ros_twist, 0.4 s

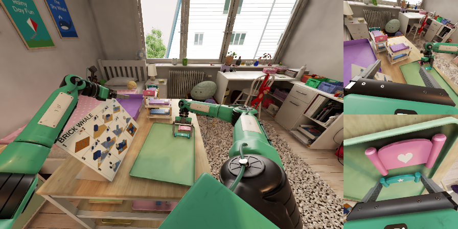R 478 -529 22, -33 47 -82, -81 -58 0, 110. L 733 -276 320, 10 -88 -47, -99 -12 1, 110. Base. Head -45 34. Camera 107 -55 581, 59 -59 -55, -71 -71 0

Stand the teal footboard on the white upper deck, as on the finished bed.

right_twist: {linear: {x: -0.001, y: 0.001, z: -0.003}, angular: {x: 0.00, y: 0.00, z: 0.00}}
right_gripper: {position: 0.070}
left_twist: {linear: {x: 0.000, y: 0.000, z: 0.000}, angular: {x: 0.00, y: 0.00, z: 0.00}}
left_gripper: {position: 0.110}
cmd_vel: {linear: {x: 0.000, y: 0.000}, angular: {z: 0.000}}
head: {pan: 0.00, tilt: 0.00}
